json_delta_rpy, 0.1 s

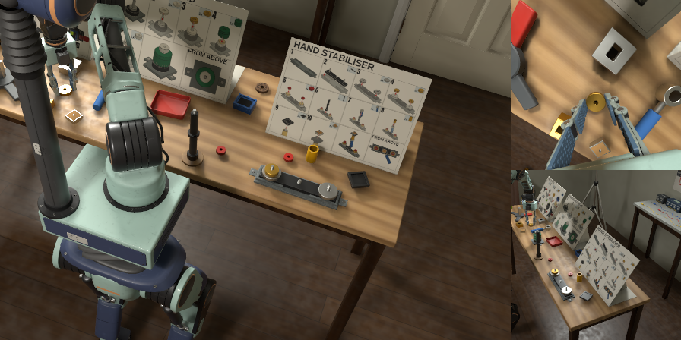R 447 455 25, 0 0 -100, 79 -61 0, 41. Base. Camera -749 -426 1425, 62 13 -77, 32 -94 11

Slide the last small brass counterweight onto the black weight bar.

{"arm": {"position": {"x": 0.2, "y": -0.3, "z": 4.4}, "grip": 0.23}}
